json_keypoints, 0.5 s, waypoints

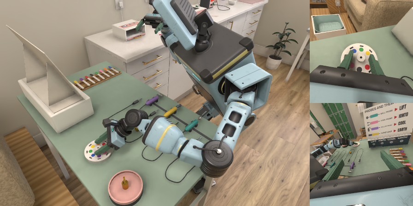R 303 -303 299, 73 62 -29, 64 -77 -5, 110. L 689 178 32, 78 -14 -61, -17 -99 1, 47. Base. Camera 667 742 685, -28 -72 -63, -93 37 0
{"right": {"points": [215.8, -378.0, 333.9, 261.3, -253.3, 302.1, 344.4, -353.1, 295.7]}, "left": {"points": [596.0, 194.8, 105.9, 683.7, 145.4, 32.5, 695.0, 211.4, 32.2]}, "base": [0.0, 0.0, 0.000]}

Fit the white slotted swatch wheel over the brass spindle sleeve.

{"left": {"points": [596.5, 194.6, 112.6, 687.7, 168.6, 38.4, 691.1, 188.3, 38.3]}, "base": [-0.4, -0.4, 0.000]}
